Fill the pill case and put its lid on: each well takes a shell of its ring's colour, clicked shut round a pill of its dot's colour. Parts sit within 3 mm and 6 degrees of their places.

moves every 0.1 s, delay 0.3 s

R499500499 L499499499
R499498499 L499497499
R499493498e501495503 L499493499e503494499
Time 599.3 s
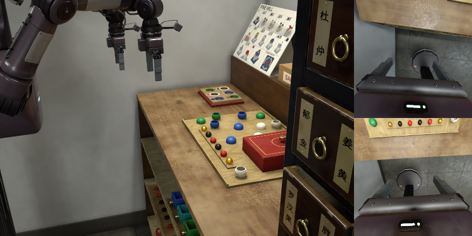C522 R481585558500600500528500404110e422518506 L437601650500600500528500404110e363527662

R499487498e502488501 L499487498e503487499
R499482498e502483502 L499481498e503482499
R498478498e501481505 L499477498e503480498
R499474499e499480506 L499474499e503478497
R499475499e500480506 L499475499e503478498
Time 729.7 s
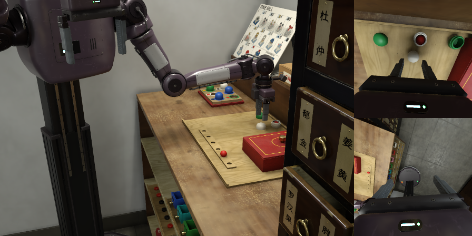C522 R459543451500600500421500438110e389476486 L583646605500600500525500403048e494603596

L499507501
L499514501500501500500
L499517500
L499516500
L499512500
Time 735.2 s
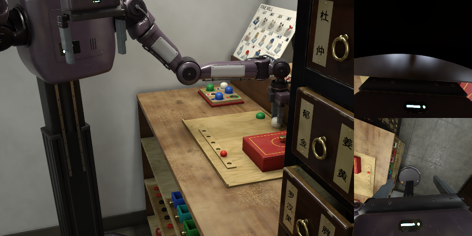C522 R459543451500600500421500438110e389476486 L599651605500600500524500403037e508593600

hold
hold
hold
L498493501500500500475
L499485501
L499484500
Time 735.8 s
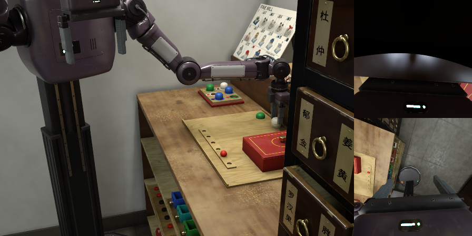C522 R459543451500600500421500438110e389476486 L599651605500600500524500403045e508593600

L499491500
L498497500
hold
L498499500500500499493
L498499500
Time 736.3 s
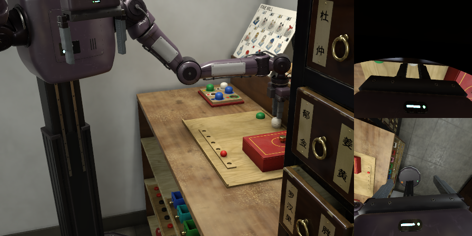C522 R459543451500600500421500438110e389476486 L599646605500600500524500403021e508593599

hold
hold
L499501500
L499506500
L498509500
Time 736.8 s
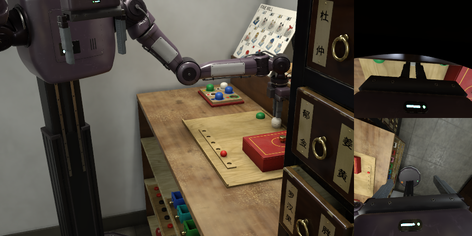C522 R459543451500600500421500438110e389476486 L599646605500600500524500403013e508593599

L498512500
L498517500
L497521500
L497524500499500502500
hold
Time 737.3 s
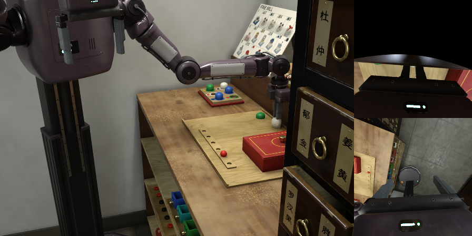C522 R458543451500600500421500438110e389476486 L599647605502600500524500403013e508593600

L497518499
L497508499
L497501500500500502529
L497495500
L497492500500500500534
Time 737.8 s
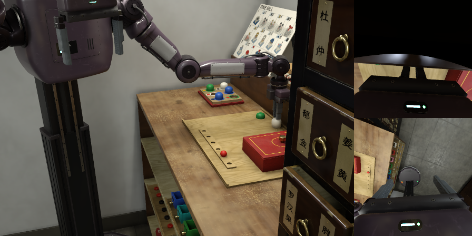C522 R458543450500600500421500438110e390476486 L599648605501600500524499403013e509592600

hold
hold
hold
hold
hold
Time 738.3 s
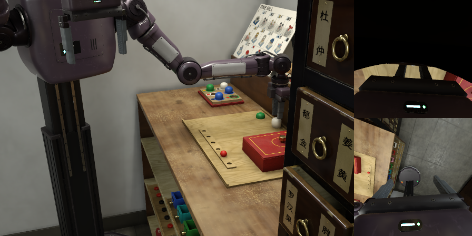C522 R459543451500600500421500438110e389476486 L599646605499600500524500403032e509593599

L499502500
L498507500
L497510500
L498509500
L499506500
